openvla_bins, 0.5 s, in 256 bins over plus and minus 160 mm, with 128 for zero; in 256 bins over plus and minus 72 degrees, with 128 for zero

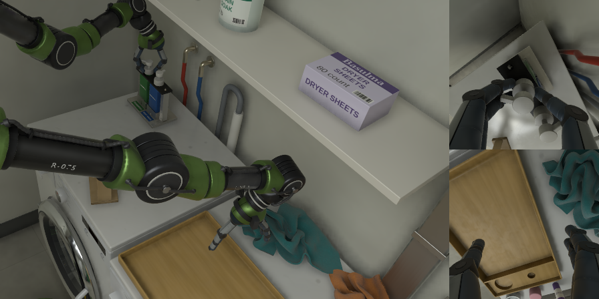R 40 233 1171, -16 73 67, 92 -14 36, 126, tips 0 -75 146, 12 74 147, -12 74 147. L -269 -291 1620, -17 72 67, 99 12 11, 28, tips 0 24 145, 12 -22 147, -12 -21 147. Base. Camera 1086, 15 -73 -67

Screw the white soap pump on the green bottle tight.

128 128 128 128 128 128 255 128 128 128 128 128 128 128 128 128 128 128 128 128 130 130 69 128 136 130 128 122 129 128 122 129 128 128 128
